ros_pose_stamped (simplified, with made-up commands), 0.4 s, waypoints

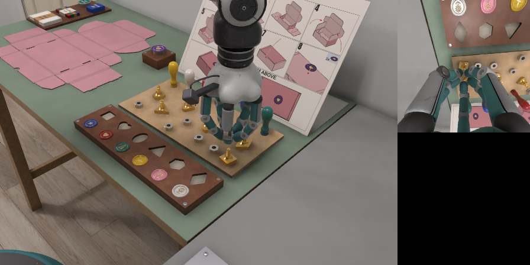R 611 -291 83, 0 0 -100, 70 71 0, 16, tips 0 -16 147, 15 -5 147, 9 12 147, -9 13 146, -15 -5 147. Camera 248 -753 527, 43 67 -61, 85 -53 1
pose: {position: {x: 0.6112, y: -0.2907, z: 0.0829}, orientation: {x: -0.380, y: -0.925, z: -0.001, w: 0.001}}
gripper: {position: 0.0158}
thumb: {thumb_x: 0.0000, thumb_y: -0.0161, thumb_z: 0.1469}
index: {index_x: 0.0152, index_y: -0.0050, index_z: 0.1466}
middle: {middle_x: 0.0091, middle_y: 0.0125, middle_z: 0.1466}
ring: {ring_x: -0.0095, ring_y: 0.0131, ring_z: 0.1464}
little: {little_x: -0.0152, little_y: -0.0050, little_z: 0.1466}

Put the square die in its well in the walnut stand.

pose: {position: {x: 0.6114, y: -0.2910, z: 0.0392}, orientation: {x: -0.380, y: -0.925, z: -0.001, w: 0.001}}
gripper: {position: 0.0053}
thumb: {thumb_x: 0.0000, thumb_y: -0.0101, thumb_z: 0.1469}
index: {index_x: 0.0102, index_y: -0.0030, index_z: 0.1466}
middle: {middle_x: 0.0061, middle_y: 0.0085, middle_z: 0.1466}
ring: {ring_x: -0.0065, ring_y: 0.0091, ring_z: 0.1464}
little: {little_x: -0.0102, little_y: -0.0030, little_z: 0.1466}
